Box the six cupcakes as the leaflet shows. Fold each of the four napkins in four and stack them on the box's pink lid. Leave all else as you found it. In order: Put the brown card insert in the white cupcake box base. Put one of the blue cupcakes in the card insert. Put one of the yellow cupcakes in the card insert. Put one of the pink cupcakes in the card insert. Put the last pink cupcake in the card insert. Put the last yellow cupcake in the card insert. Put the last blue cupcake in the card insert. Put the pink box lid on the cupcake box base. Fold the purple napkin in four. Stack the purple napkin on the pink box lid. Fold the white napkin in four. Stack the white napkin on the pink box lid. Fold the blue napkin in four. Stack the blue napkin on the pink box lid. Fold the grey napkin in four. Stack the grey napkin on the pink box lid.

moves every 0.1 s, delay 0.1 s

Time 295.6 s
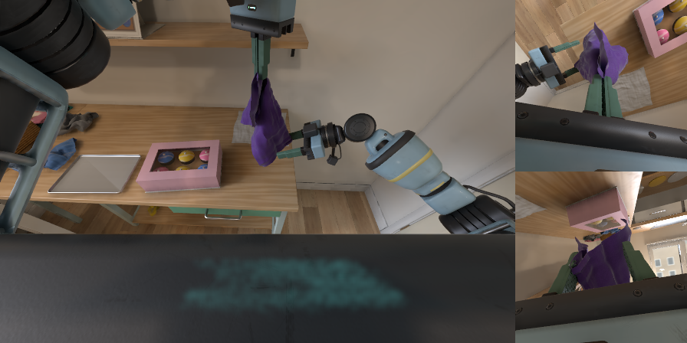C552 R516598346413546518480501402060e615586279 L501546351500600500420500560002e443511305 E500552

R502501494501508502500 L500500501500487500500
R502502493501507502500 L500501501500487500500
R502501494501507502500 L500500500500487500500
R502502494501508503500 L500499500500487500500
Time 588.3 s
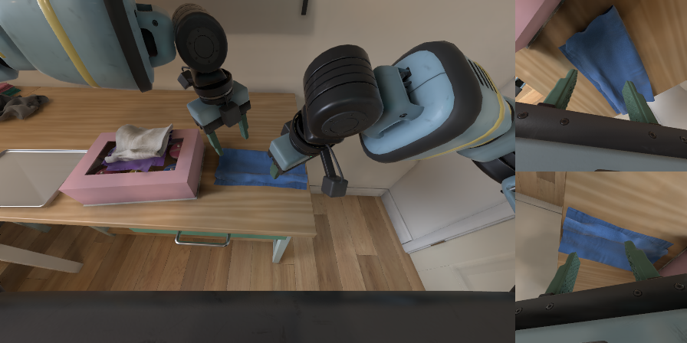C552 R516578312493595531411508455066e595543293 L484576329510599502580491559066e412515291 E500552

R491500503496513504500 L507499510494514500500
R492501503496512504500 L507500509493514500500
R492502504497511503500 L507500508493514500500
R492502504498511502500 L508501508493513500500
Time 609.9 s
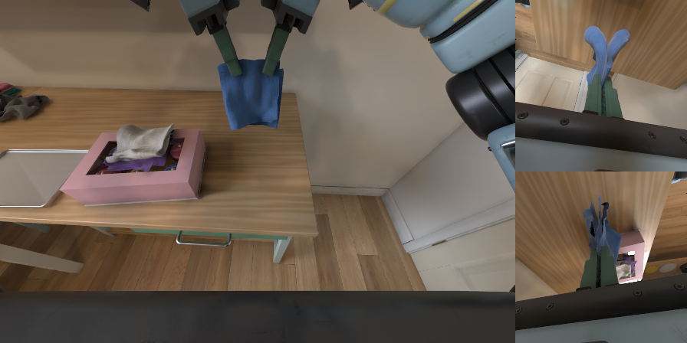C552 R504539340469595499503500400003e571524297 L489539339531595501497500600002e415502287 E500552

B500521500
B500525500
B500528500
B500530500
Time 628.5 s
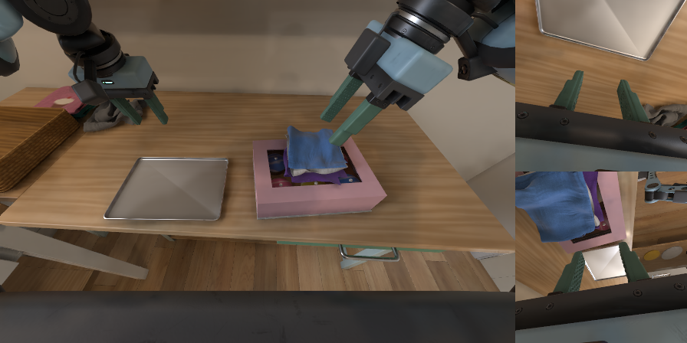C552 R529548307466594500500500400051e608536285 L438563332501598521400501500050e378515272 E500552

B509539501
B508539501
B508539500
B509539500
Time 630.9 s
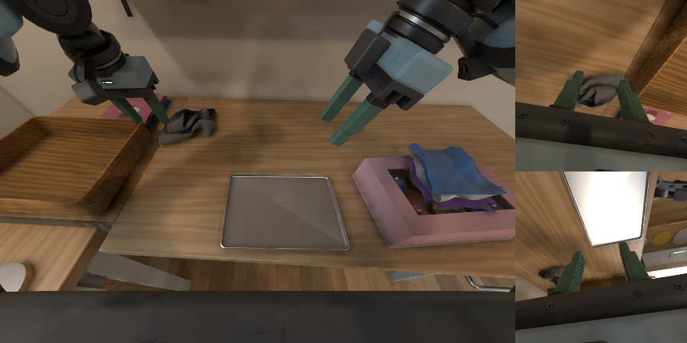C552 R529548307466594500500500400051e610536284 L438563332501598521400501500050e380515272 E500552

hold
hold
L499501502500500500534
L499503505
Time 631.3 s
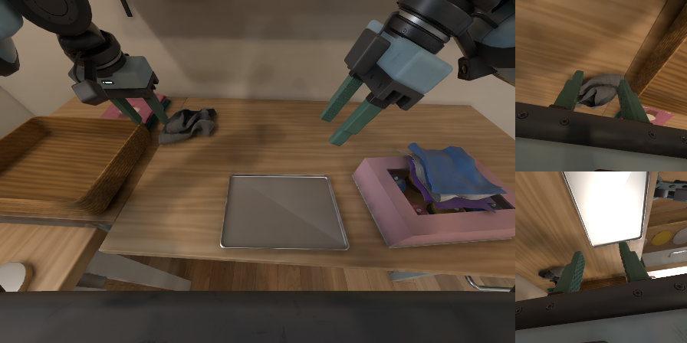C552 R529548307466594500500500400051e610536284 L438563333501598521400501500057e380515272 E500552

L498505510501500500500
L497507514502500500500
L496509517502500500500
L496510519502500500500
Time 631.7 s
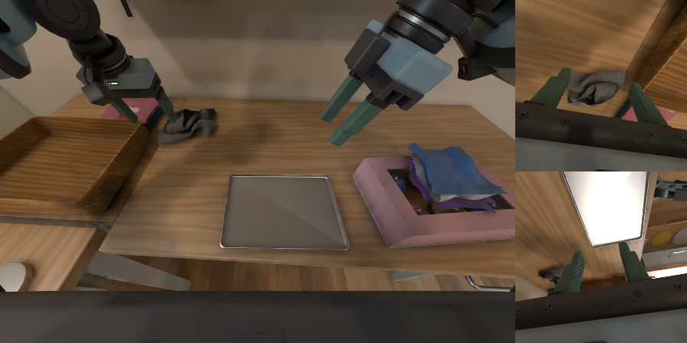C552 R529548307466594500500500400051e610536284 L437566338501597523400501500084e381517274 E500552

L496510520503500500500
L495510520503500500500
L495510520503500500500
L496510520502500500500e506502506
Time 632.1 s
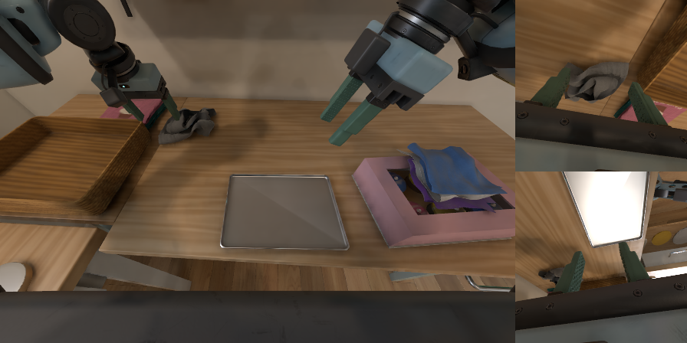C552 R529548307466594500500500400051e610536284 L435570347501596526400501500084e383520277 E500552

L496510520502500501500
L495509520503500501500
L495509518
L496508515502500500500
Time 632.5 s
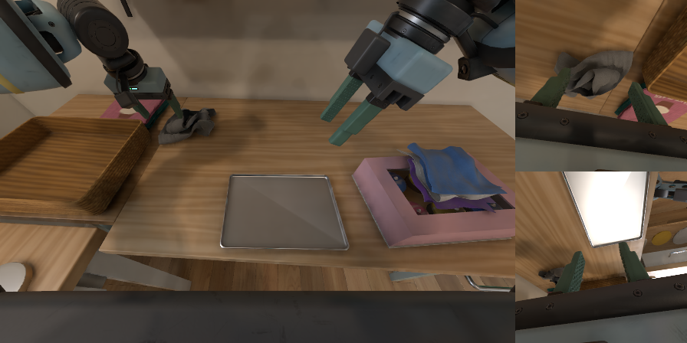C552 R529548307466594500500500400051e610536284 L433575356500596529400500501084e386522280 E500552

L498505510502500500500
L499503506
L500501503
hold
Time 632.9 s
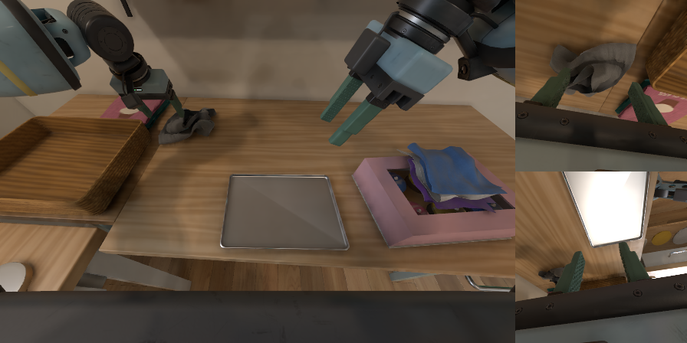C552 R529548307466594500500500400051e610536284 L432576359500595531400500501084e386523281 E500552

L500500500
hold
L500500500
L503500500 B500500501
L506500501500501500500 B501500504
L509500502500502500500 B501501507
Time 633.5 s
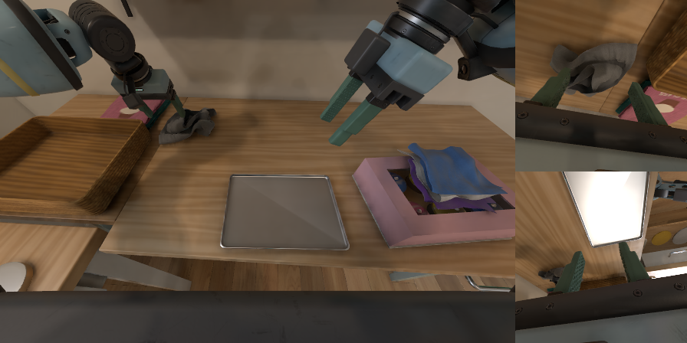C552 R529548307466594500500500400051e610536285 L434576359500595531400500501084e387523281 E500552

L512500503500502500500 B502501510
L516500503500503500500 B502502513
L520500504500503500500 B503502515
L522501504500503499500 B503502517
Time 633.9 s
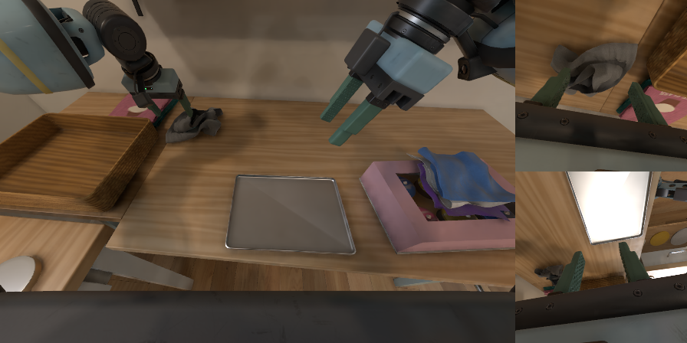C552 R529548307466594500500500400051e610536284 L440576361501595531400500505084e391523284 E500552

L524501504500504499500e514498508 B504502519
L526500504500504500500e517497509 B504502521
L527499504500504500500e518497509 B504503522
L528500503500505500500 B504503522
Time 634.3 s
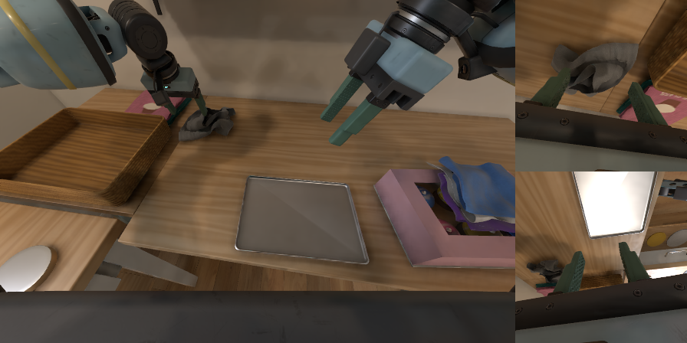C552 R529548307466594500500500400051e610536284 L452576362504595530401500511084e399522288 E500552

L528500502500505500500 B504503522
L529501502500505500500 B504503523
L529500502500504500500 B504503522
L527500501500504500500 B504502521
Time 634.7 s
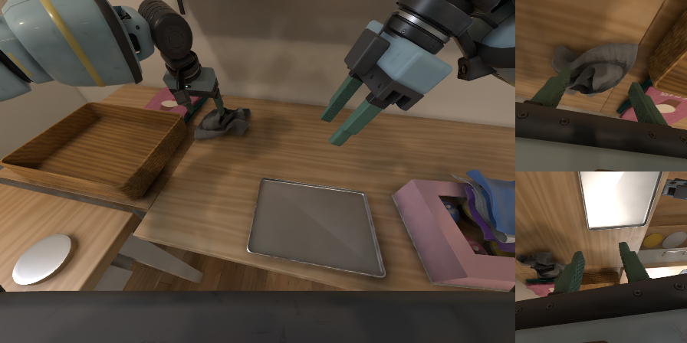C552 R529548307466594500500500400051e610536284 L464576363505595530402500518084e407523292 E500552

L525500500500504500500 B504502520
L523500500500504500500e515499504 B503502519
L520500500500503500500e515498504 B503502516
L518500499500503500500e513498503 B503502514
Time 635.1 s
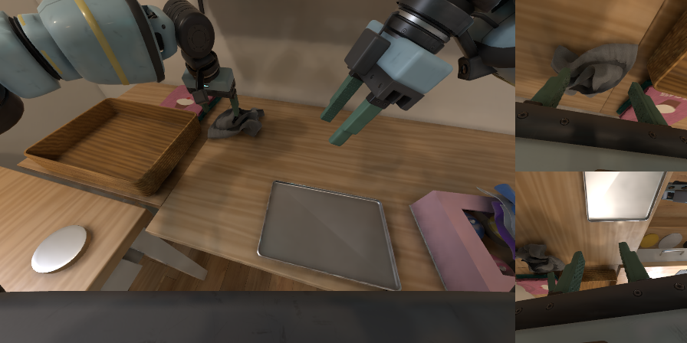C552 R529548307466594500500500400051e610536284 L474576363507595530403500524084e415522295 E500552

L515500500 B502502512
L511501500500502500500 B501501509
L508500499 B501501506
hold
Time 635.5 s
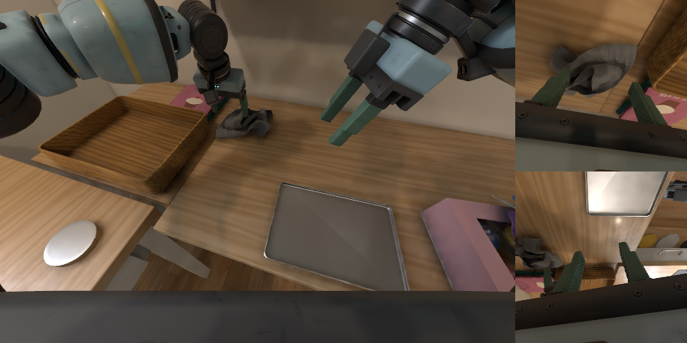C552 R529548307466594500500500400051e610537284 L479576363508595529404500527084e418523296 E500552

hold
hold
hold
R499501502 L500500500500502500500
R498503504 L499501500499504501500
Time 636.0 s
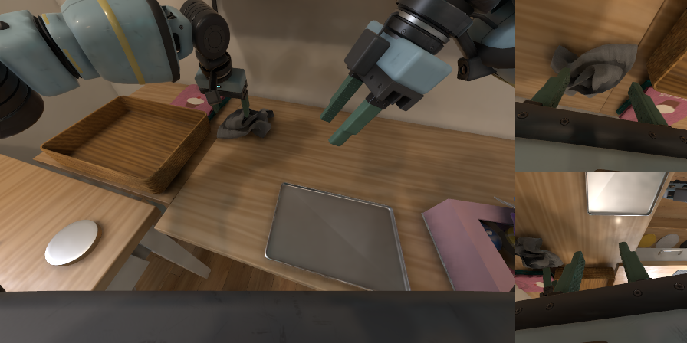C552 R529548307466594500500500400051e610537285 L480576363508595529404500527084e418523296 E500552

R497506507 L498501499498507501500
R497508511 L498501499498510502500
R496510514500499500500 L496502499498513503500
R494511515 L497503499497515503500
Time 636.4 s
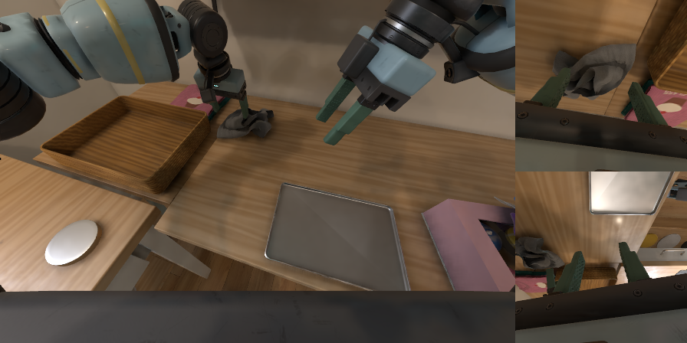C552 R528551311466594500500500400051e608538286 L479577363509596526408498539084e418524296 E500552

R494511515 L496503499497515502500
R494511516500499500485 L496502498497515503460
R494512516 L496502498497515503460
R494512516 L497502499497515503460
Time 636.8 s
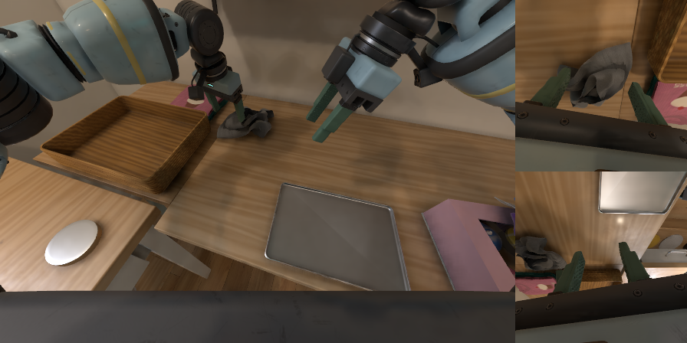C552 R525556317466594499502499400038e604541288 L477578362510598519420496559077e419526296 E500552

R495511516 L496502499497515503466
R495511515501499499500 L496502498497515503500e504501501
R494511515 L496503499497515502500e504499500
R494511516 L496503499497515503500
